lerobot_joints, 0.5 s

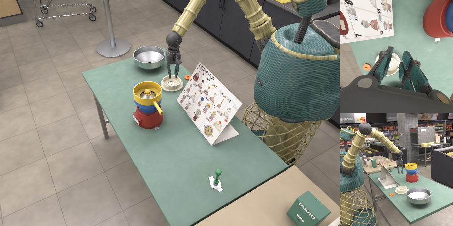R joints 148 19 20 112 -36 -47 127, 686 -184 202, 1 0 -100, 100 -4 1, 26. Torso joints 542. Base. Camera 940 1122 1192, -12 -69 -71, -98 17 0
{"j1.pos": 148.2, "j2.pos": 18.9, "j3.pos": 19.8, "j4.pos": 111.7, "j5.pos": -36.5, "j6.pos": -47.4, "j7.pos": 126.9, "grip.pos": 23, "t1.pos": 541.6, "forward.pos": 0.0, "left.pos": 0.0, "turn_left.pos": 0.0}

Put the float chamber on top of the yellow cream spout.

{"j1.pos": 150.4, "j2.pos": 24.6, "j3.pos": 9.8, "j4.pos": 120.3, "j5.pos": -43.7, "j6.pos": -39.8, "j7.pos": 125.1, "grip.pos": 23, "t1.pos": 541.9, "forward.pos": 0.1, "left.pos": 0.0, "turn_left.pos": 0.0}
